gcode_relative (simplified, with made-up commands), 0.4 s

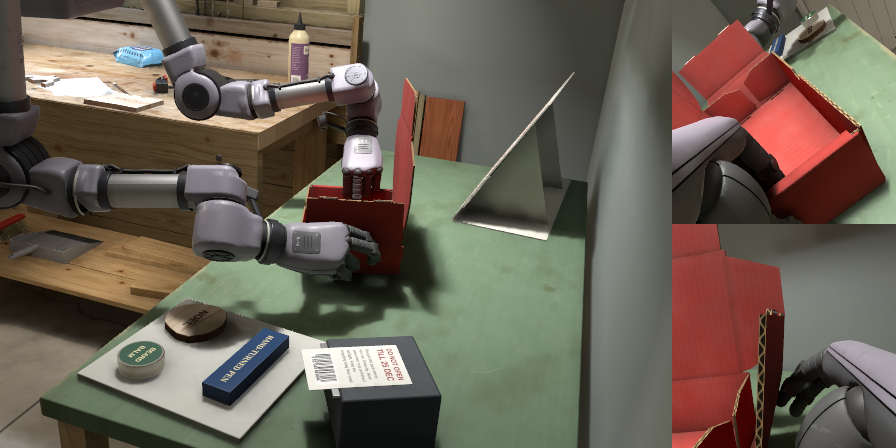R 501 -162 62, 44 63 -65, 89 -23 38, 55, tips 15 12 125, 24 81 126, 5 82 126, -11 40 66, -27 37 60. L 495 116 39, 2 -6 -100, -3 100 -6, 3, tips 14 -32 124, 21 -50 124, 5 -50 124, -12 -43 55, -28 -40 52. Base. Camera 513 -1093 515, -3 92 -39, 100 6 5

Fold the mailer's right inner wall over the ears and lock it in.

T1 G91 G1 X0.7 Y14.6 Z8.0 A-4.5 B-11.6 C2.0 S55.0
T2 G91 G1 X0.0 Y0.0 Z0.0 A0.0 B0.0 C0.0 S0.0
